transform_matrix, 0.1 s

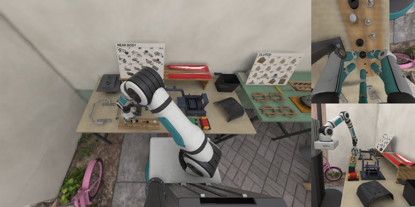R 394 405 70, -1 -1 -100, -40 92 0, 44, tips 0 -30 146, 28 -9 147, 17 24 147, -18 24 146, -28 -9 147. Base. Head 0 57. Camera 12 190 906, 54 0 -84, 0 -100 0
matrix: -0.917 -0.399 -0.007 0.394 -0.399 0.917 -0.007 0.405 0.010 -0.004 -1.000 0.070; gripper: 0.044; thumb: 0.000 -0.030 0.146; index: 0.028 -0.009 0.147; middle: 0.017 0.024 0.147; ring: -0.018 0.024 0.146; little: -0.028 -0.009 0.147
base: 0.000 0.000 0.000
head: 0.001 0.996

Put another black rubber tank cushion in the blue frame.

matrix: -0.917 -0.399 -0.004 0.394 -0.399 0.917 -0.003 0.405 0.005 -0.001 -1.000 0.055; index: 0.029 -0.009 0.147; middle: 0.018 0.025 0.147
